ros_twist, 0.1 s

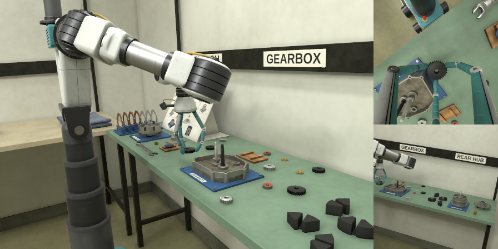R 376 -123 61, 1 0 -100, 88 47 1, 52, tips 0 -31 199, 30 18 200, -27 16 199. Base. Camera -118 -1145 416, 43 88 -22, 89 -45 -6

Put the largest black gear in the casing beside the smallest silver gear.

twist: {linear: {x: 0.022, y: -0.082, z: 0.145}, angular: {x: 0.00, y: 0.00, z: -0.71}}
gripper: {position: 0.037}
thumb: {thumb_x: 0.000, thumb_y: 0.000, thumb_z: 0.000}
index: {index_x: 0.000, index_y: 0.000, index_z: 0.000}
middle: {middle_x: 0.000, middle_y: 0.000, middle_z: 0.000}
cmd_vel: {linear: {x: 0.000, y: 0.000}, angular: {z: 0.00}}
